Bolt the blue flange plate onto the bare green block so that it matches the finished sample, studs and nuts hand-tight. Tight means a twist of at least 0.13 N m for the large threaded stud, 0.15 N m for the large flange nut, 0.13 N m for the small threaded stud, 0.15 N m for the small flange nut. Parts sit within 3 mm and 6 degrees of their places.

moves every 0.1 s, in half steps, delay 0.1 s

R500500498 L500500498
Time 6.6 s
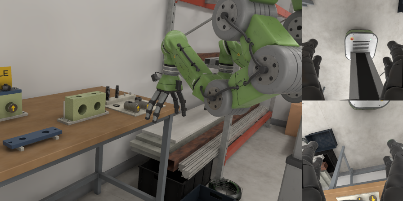C514 R576573536500600500426500433126t518426647i518574647m482574647r482426647e628538486 L516573490500600500574500567126t518574647i518426647m482426647r482574647e550538426

R500494498 L500494498
R502482498e500482500 L502482498e500482500
R502466500e500468500 L502466498e500468500
R502452500e500460500 L500452500e500460500
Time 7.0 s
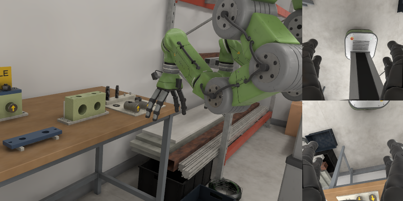C514 R576570536500600500426500433126t518426647i518574647m482574647r482426647e628536486 L516570490500600500574500567126t518574647i518426647m482426647r482574647e550537426

R500448498e500456500 L500448500e500456500
R500450498e502456498 L500450498e500456498
R500452498e500456498 L502452498e500456498
R500454498e500456500 L502454498e500456500
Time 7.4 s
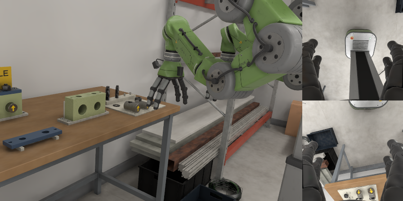C514 R576560536500600500426500433126t518426647i518574647m482574647r482426647e628527486 L516560490500600501574500567126t518574647i518426647m482426647r482574647e550527426

R500456498e500456500 L500456498e500456500
R500464498e500460500 L500464498e500460500
R502480500e500476500 L500480500e500476500
R502494500
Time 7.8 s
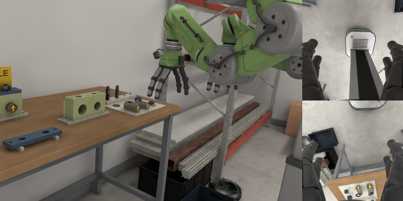C514 R576552536500600500426500433126t518426647i518574647m482574647r482426647e628517487 L516552490500600500574500567126t518574647i518426647m482426647r482574647e550517426

hold
L502498498
hold
Lt500499500i500501500m500501500r500499500
R498502498t500506500i500494500m500494500r500506500 L490502500500494500500t500494500i500506500m500506500r500494500
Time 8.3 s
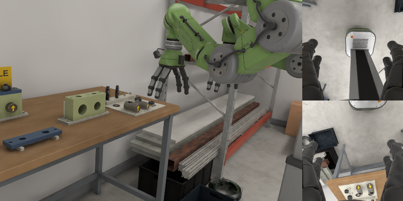C514 R576551536500600500426500433126t518426647i518574647m482574647r482426647e628516487 L516551490500600500574500567126t518574647i518426647m482426647r482574647e550517426

R496506499t500512500i500489500m500489500r500511500 L471508500500484500500t500488500i500512500m500512500r500488500
R491514502t500511500i500489500m500489500r500511500 L442520502500470500500t500489500i500511500m500511500r500489500
R485522505t500509499i500490499m500490499r500510499 L413530504500454500500t500491500i500511500m500511500r500489500
R478532506502500498500t500506500i500489500m500489500r500511500e492512507 L396538498500444500500t500494500i500511500m500511500r500489500e461522537
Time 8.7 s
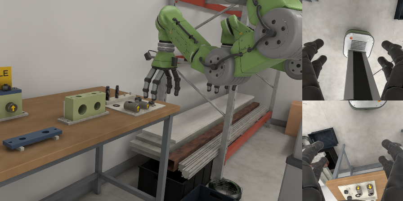C514 R575554536500600500426500433108t518438647i518562647m482562647r482438647e627518487 L508554490500600500562500578107t518562647i518438647m482438647r482562647e548518429

R474540507t500505500i500489500m500489500r500511500e497500503 L388544486500436502500t500495500i500511500m500511500r500489500e459514528
R472544506t500505500i500488500m500488500r500512500e498494502 L392548469502432502500t500495500i500511500m500511500r500489500e464514515
R472546508502500500500t500507500i500489500m500489500r500511500e497494503 L398550452501432504500t500493500i500510500m500510500r500490500e466524505
R470548508t500508500i500489500m500489500r500511500 L410552434501432504500t500492500i500504500m500504500r500496500
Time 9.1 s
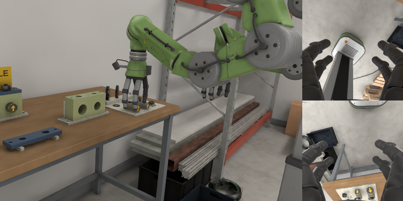C514 R569563539502600501426502433087t518446647i518548647m482548647r482452647e625519489 L484564487501600500520500598087t518554647i518452647m482452647r482548647e539522436

R470550508502500498500t500508500i500495500m500495500r500505500 L418554423500434502500t500492500i500504500m500504500r500496500
R470546508t500509500i500496500m500496500r500504500 L423556418500434502500t500502500
R470546508502500500500t500509500 L426556415500436502500t500495500i500515499m500515499r500485499
R474540507502500500500t500501500i500492499m500492499r500508499 L428554415499438504500t500499500i500501500m500501500r500499500
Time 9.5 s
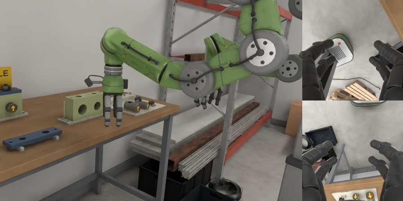C514 R562573540503600502426503433068t518456647i518541647m482541647r482459647e621522492 L466576471501600500472500596076t518549647i518457647m482457647r482543647e532528435

R481532504t500511499i500478496m500478496r500522496 L434552418499440504500t500495500
R487524503t500503500i500496500m500496500r500504500 L445542431500450502500
R491516502502500500500t500501500i500507501m500507501r500493501 L462530449500464502500
R498508502 L480516471500480502500
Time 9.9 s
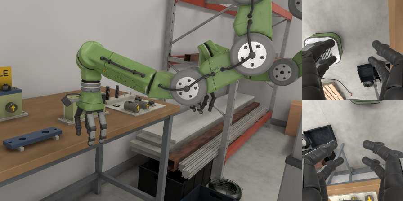C514 R558580542503600502426504433049t518464647i518529646m482529646r482471646e618525495 L453586456501600501437500578070t518544647i518458647m482458647r482542647e526533432

hold
R504500501 L500498498498498502500
hold
R502500500 L502498500500500502500
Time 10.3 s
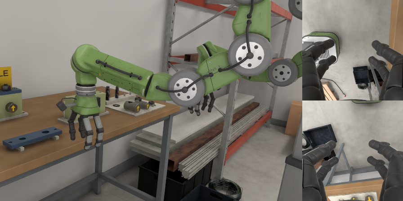C514 R558581542503600503426504433061t518461647i518538647m482538647r482462647e618526495 L451588453501600500432500574070t518544647i518458647m482458647r482543647e524534432

hold
hold
L502498498 B505499502
B512498505
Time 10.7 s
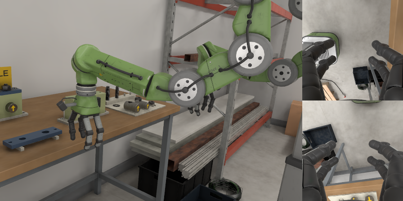C514 R557581542503600503426504433061t518461647i518539647m482539647r482461647e617526495 L451588454500600500432500574070t518544647i518458647m482458647r482543647e524534432

B521497508
B529496510
B536495513
B542494516
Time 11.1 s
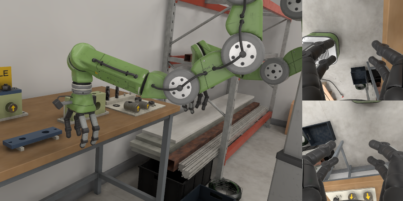C514 R550580549503600503428504431061t518461647i518539647m482539647r482461647e612526502 L445588457500600500431499572070t518544647i518458647m482458647r482543647e520534437

B547493518
B552493519
B555493520
B557492522
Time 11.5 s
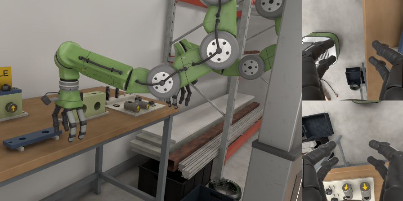C514 R532581563503600503432504427061t518461647i518539647m482539647r482461647e597526519 L433588467500600500427500568070t518544647i518458647m482458647r482543647e509534449

B558492522
B558492522
B556492521
B553493520
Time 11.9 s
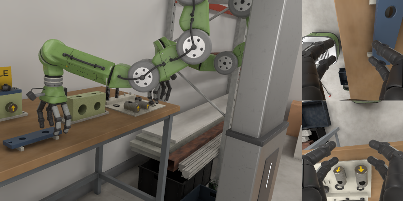C514 R510581579503600503437504423061t518461647i518539647m482539647r482461647e578526539 L417588476500600500423500563070t518544647i518458647m482458647r482543647e495534463

B549493518
B544494516
B538495514
B532496512
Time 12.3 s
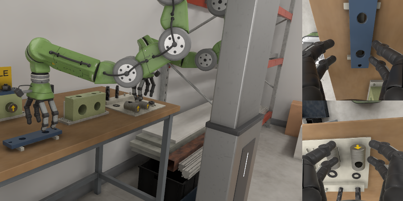C514 R491581591503600503441504420061t518461647i518539647m482539647r482461647e561526555 L404588483500600500419500559070t518544647i518458647m482458647r482543647e482534475

B524496509
B515497506
B507499503
hold
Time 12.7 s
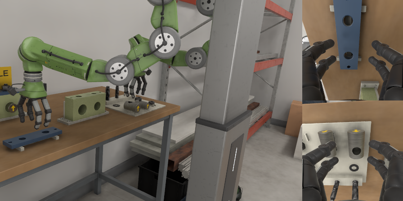C514 R482581596503600503443504418061t518461647i518539647m482539647r482461647e552526562 L397588486500600500418500557070t518544647i518458647m482458647r482543647e475534480

hold
hold
hold
hold
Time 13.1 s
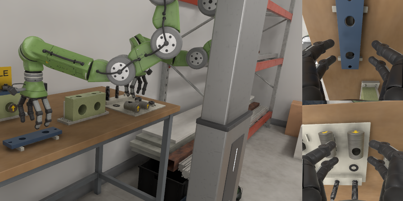C514 R483580595503600504443505418061t518461647i518539647m482539647r482461647e551526563 L398588485500600500418500557070t518544647i518458647m482458647r482543647e474534481

hold
hold
hold
R504520491
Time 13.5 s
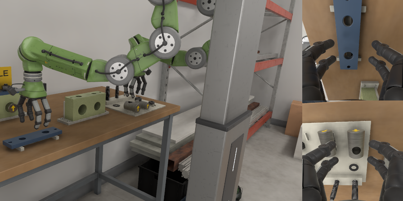C514 R482581596503600503443504418061t518461647i518539647m482539647r482461647e551526563 L397588486500600500418500557070t518544647i518458647m482458647r482543647e474534481

R503544486500498500500
R503560488
R503564495
R502558498
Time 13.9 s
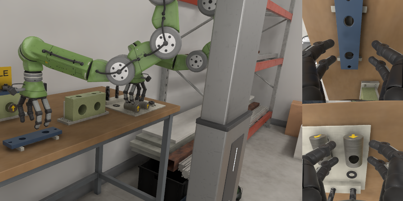C514 R482591594503600504444505418061t518461647i518539647m482539647r482461647e552529562 L398588486500600500418500557070t518544647i518458647m482458647r482543647e474534481

R504544499
R504524499
R504508499502500502500
hold
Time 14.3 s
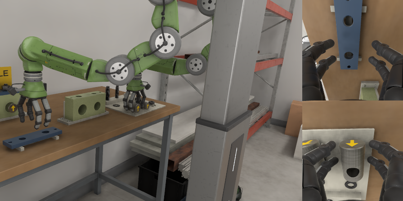C514 R482599594503600504443505418061t518461647i518539647m482539647r482461647e552533562 L398588486500600500418500557070t518544647i518458647m482458647r482543647e474534481

R502498500
hold
hold
hold
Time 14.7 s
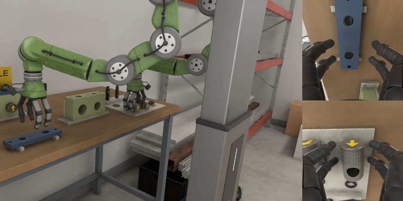C514 R482599594503600504443505418061t518461647i518539647m482539647r482461647e552533562 L398588486500600500418500557070t518544647i518458647m482458647r482543647e474534481

R504498501
hold
hold
hold
Rt500506500i500494500m500494500r500506500
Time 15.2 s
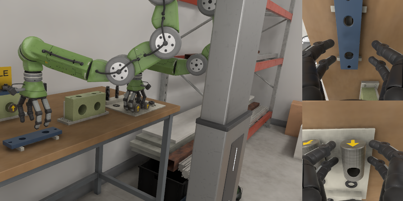C514 R483598594502600504443505418061t518461647i518539647m482539647r482461647e553533562 L398588486500600500418500557070t518544647i518458647m482458647r482543647e474534481

Rt500511500i500489500m500489500r500511500
Rt500504499i500494499m500494499r500506499
Rt500513497i500480495m500480495r500520495
Rt500504500i500501500m500501500r500503500
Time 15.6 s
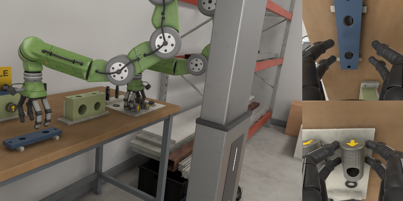C514 R483598594502600504443505418046t518469646i518531646m482531646r482469646e553533562 L398588486500600500418500557070t518544647i518458647m482458647r482543647e474534481

Rt500506499i500491498m500491498r500510498
Rt500517495i500475492m500475492r500525492
Rt500526490i500460483m500460483r500538484
Rt500527490i500460483m500460483r500539483
Rt500526490i500461483r500538483
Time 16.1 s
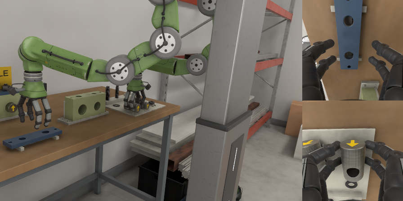C514 R483599594503600504443505418041t518472646i518529646m482529646r482472646e553533562 L398588486500600500418500557070t518544647i518458647m482458647r482543647e474534481

Rt500525490i500463484m500463484r500537484
Rt500525491i500464485m500464485r500536485
Rt500524491r500535485
hold
hold
R502496498i500465486m500465486r500535486
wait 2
R502476498t500523492i500466487m500466487r500534487
R501456496
R486452481t500522493i500467488m500467487r500533487
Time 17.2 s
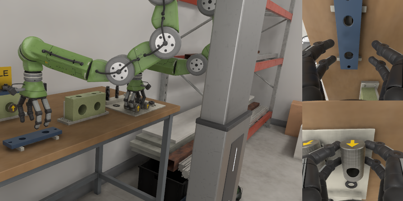C514 R483598593503600504443505418041t518472646i518529646m482529646r482472646e553533562 L398588486500600500418500557070t518544647i518458647m482458647r482543647e474534481

R472454461500500502500
R457470442
R449484432
R448496426498500502500
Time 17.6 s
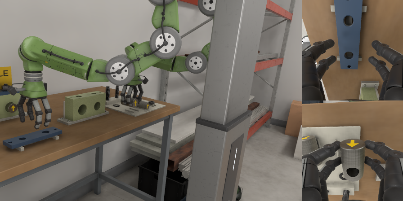C514 R477590586503600503443504418041t518472646i518529646m482529646r482472646e550531562 L398588486500600500418500557070t518544647i518458647m482458647r482543647e474534481

R446494425t500521493i500468488r500532488
R449494424m500468488r500532487e459496491
R450494426499500504500e459494489
R448492426497500505500e456492486
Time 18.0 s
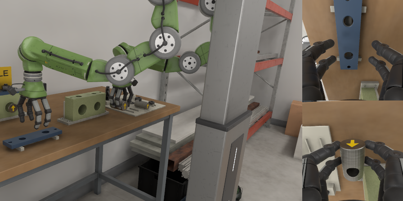C514 R466591571503600503443504418041t518472646i518529646m482529646r482472646e541531561 L397588486500600500418500557070t518544647i518458647m482458647r482543647e474534481

R448492426
R448492426
R448492428
R448492426497500505500
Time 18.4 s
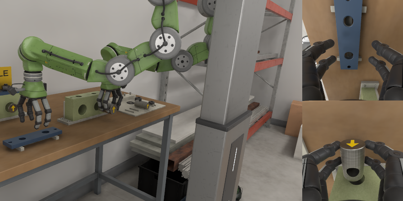C514 R455592555502600502443503418041t518472646i518529646m482529646r482472646e530530558 L398588486500600500418500557070t518544647i518458647m482458647r482543647e474534481

R450492428
R458492440
R469490453
R485490474
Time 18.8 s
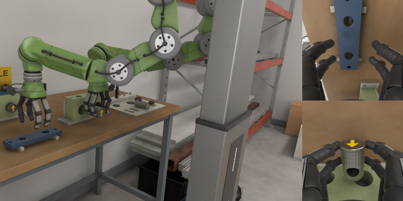C514 R444592540502600501443501418041t518472646i518529646m482529646r482472646e519528553 L397588486500600500418500557070t518544647i518458647m482458647r482543647e474534481

R495490493
hold
hold
hold
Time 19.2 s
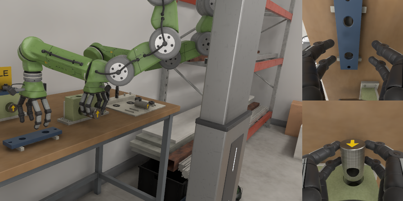C514 R441592537501600500443501418041t518472646i518529646m482529646r482472646e517527551 L397588486500600500418500557070t518544647i518458647m482458647r482543647e475534481

hold
R495496503503498503500
R490498508507498506500
R485496513
